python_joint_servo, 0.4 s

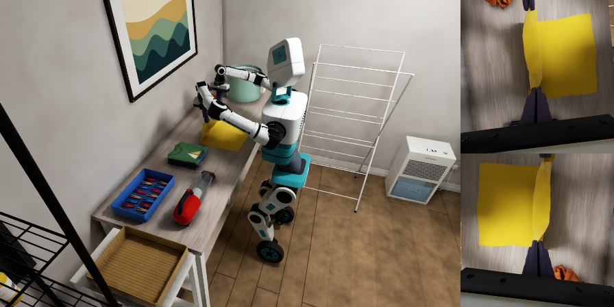R joints 91 37 -70 78 91 -105 -45, 539 -214 156, 1 11 -99, 100 -5 0, 2. L joints 113 8 -108 65 -58 79 -34, 537 -4 160, 2 -17 -99, -100 -6 -1, 2. Torso joints 337. Base. Camera -175 1373 1111, 29 -73 -62, -93 -37 0
right.servo_j([1.586, 0.640, -1.225, 1.358, 1.586, -1.841, -0.783])
right.gripper.move(0.002)
left.servo_j([1.980, 0.145, -1.886, 1.139, -1.008, 1.381, -0.601])
left.gripper.move(0.002)
torso.move(0.337)
base.move(0.000, 0.000, 0.000)

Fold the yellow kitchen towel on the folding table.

right.servo_j([1.648, 0.742, -1.319, 1.576, 1.692, -1.822, -0.819])
right.gripper.move(0.001)
left.servo_j([2.040, 0.161, -1.893, 1.313, -0.995, 1.395, -0.637])
left.gripper.move(0.000)
torso.move(0.334)
